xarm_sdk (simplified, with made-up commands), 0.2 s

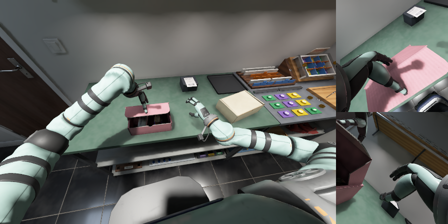R 443 -224 168, 75 24 -62, 60 14 79, 52, tips 13 7 104, 18 71 105, 3 71 105. L 479 -11 195, -29 -23 -93, -96 8 28, 79, tips 13 6 104, 18 -85 105, 3 -85 105. Base. Head -14 47. Camera 100 -22 592, 62 -16 -77, -24 -97 1
right.set_servo_cartesian([442.6, -224.0, 168.1, 128.1, -2.5, 106.0])
right.set_gripper_position(545)
right.move_thumb(13.0, 6.9, 104.5)
right.move_index(17.7, 71.2, 105.4)
right.move_middle(3.2, 71.2, 105.5)
left.set_servo_cartesian([478.6, -11.1, 194.7, 163.2, -14.2, -90.4])
left.set_gripper_position(835)
left.move_thumb(12.6, 6.4, 104.5)
left.move_index(17.9, -85.5, 105.3)
left.move_middle(3.2, -85.2, 104.9)
base.move(0.0, 0.0, 0.0)
head.move(-13.8, 47.1)

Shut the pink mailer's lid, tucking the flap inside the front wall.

right.set_servo_cartesian([441.7, -222.6, 168.8, 128.1, -2.4, 106.1])
right.set_gripper_position(542)
right.move_thumb(12.9, 7.7, 104.5)
right.move_index(17.7, 70.9, 105.4)
right.move_middle(3.2, 70.9, 105.5)
left.set_servo_cartesian([473.3, -9.5, 185.5, 170.1, -14.8, -92.1])
left.set_gripper_position(802)
left.move_thumb(12.6, 3.4, 105.0)
left.move_index(17.9, -83.5, 105.8)
left.move_middle(3.2, -84.5, 105.0)
base.move(0.0, -0.1, 0.0)
